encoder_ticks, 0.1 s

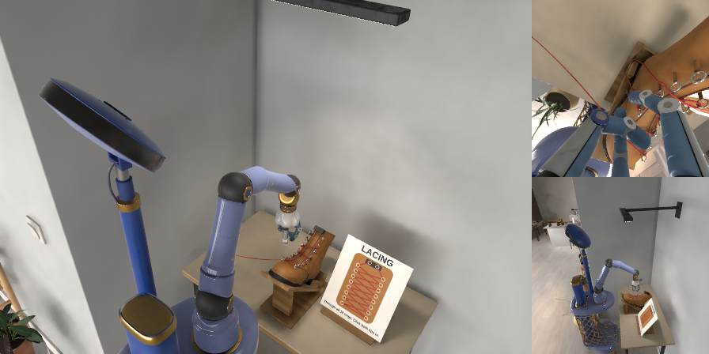R joints -19 21 -16 105 6 56 91, 491 48 1043, -1 0 -100, -1 -100 0, 25, tips 0 27 100, 20 11 147, -10 6 141. Torso joints 583. Base. Camera -517 -618 2174, 65 50 -57, 62 -79 2
1826,2281,1868,3238,2120,2691,3087,25,0,27,100,20,11,147,-10,6,141,583,0,0,2048

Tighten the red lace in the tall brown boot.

1814,2286,1864,3236,2105,2690,3104,30,0,26,98,19,11,147,-17,10,145,583,0,0,2048
